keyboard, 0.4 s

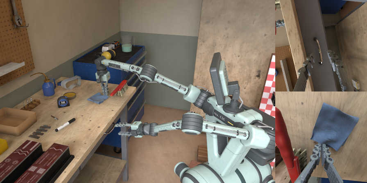R -220 745 1491, 6 99 13, -91 0 42, 2. L -109 862 1225, -81 33 49, 32 94 -10, 45. Camera 926, 0 44 90, 100 0 0

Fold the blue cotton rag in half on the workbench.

R> r4 w2 q1 z3
